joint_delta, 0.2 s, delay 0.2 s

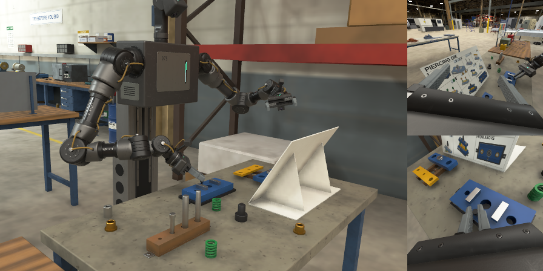R joints -8 30 -26 126 -32 -42 -146, 391 -115 63, 57 56 -60, 70 -71 0, 13. L joints 11 54 7 113 -53 20 -134, 512 308 326, 51 -85 -16, -85 -47 -22, 110. Torso joints 832. Camera 1187 -1156 506, -59 78 -21, 79 61 4

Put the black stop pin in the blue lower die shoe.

R491493501482514513474487
